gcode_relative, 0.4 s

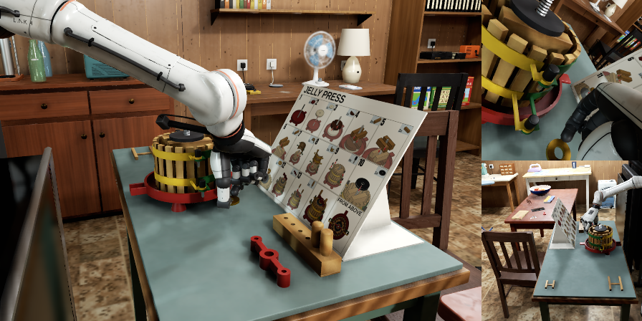R 717 -244 50, 2 1 -100, 71 70 2, 16, tips 24 39 155, 25 91 156, 9 62 90, -14 59 81, -31 59 73. Base. Camera 354 -974 414, 44 84 -31, 89 -46 0

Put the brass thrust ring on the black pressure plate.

G91 G1 X-7.4 Y35.5 Z80.9 A0.0 B-0.1 C-4.4 S1.5
M100 (thumb) -0.2 1.2 -0.2
M100 (index) 0.0 -1.0 -0.6
M100 (ring) 0.4 1.6 -1.2
M100 (little) -0.5 0.9 -0.7
